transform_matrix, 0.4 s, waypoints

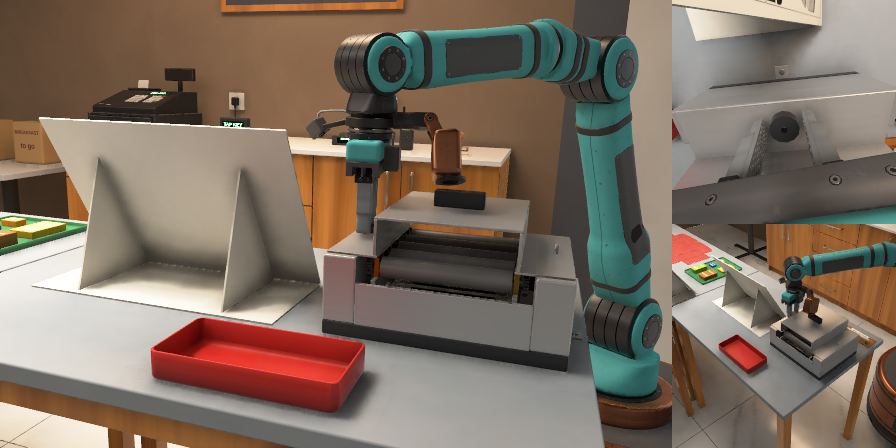R 822 -85 112, 0 0 -100, -80 -59 0, 39. Camera 1440 533 296, -65 -73 -21, -75 67 3
matrix: 0.593 -0.805 -0.004 0.822 -0.805 -0.593 -0.002 -0.085 -0.001 0.004 -1.000 0.112; gripper: 0.039

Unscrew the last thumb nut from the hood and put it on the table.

matrix: -0.276 -0.961 0.001 0.822 -0.961 0.276 0.003 -0.086 -0.003 0.000 -1.000 0.112; gripper: 0.000
